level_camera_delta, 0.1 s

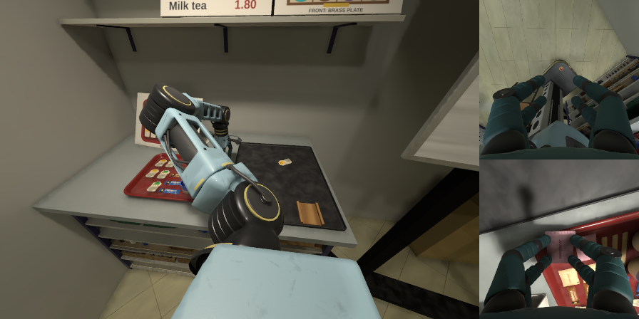R -76 460 619, 1 100 0, -36 0 -93, 26, tips 19 -19 131, 19 23 131, -19 22 132, -19 -20 131. L -247 245 -348, 0 100 0, -63 0 78, 40, tips 19 28 131, 19 -28 131, -19 -28 131, -19 28 131. Base. Head -83 37. Camera 1315, 0 60 80, 100 0 0

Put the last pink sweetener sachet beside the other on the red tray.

R465517506500475501485t500503499i500497499m500492498r500506498 L500500500500500500501t500500500i500500501m500500501r500500501 B500500500
